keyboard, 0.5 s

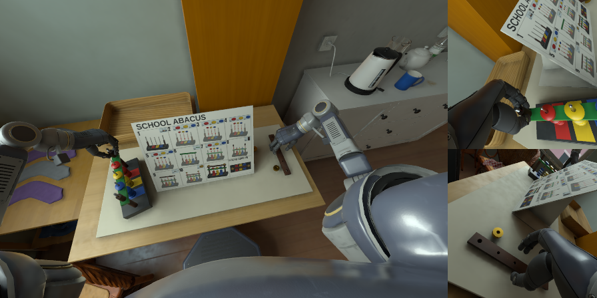R 264 639 404, 0 100 0, -98 0 -19, 46, tips 15 17 125, 23 77 126, 6 78 125, -10 40 66, -21 39 60. L -425 532 320, 0 100 0, -61 1 -79, 9, tips 15 -34 124, 24 -57 125, 6 -59 125, -10 -43 56, -22 -41 51. Base. Head -11 57. Camera 689, 0 84 54, 100 0 0

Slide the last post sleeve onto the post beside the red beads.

R> d1 f14 x10 thumb 0 5 0 index 0 -6 0 middle 0 -5 0 L> f1 x9 thumb 0 15 5 index 2 -7 3 middle 0 -7 3
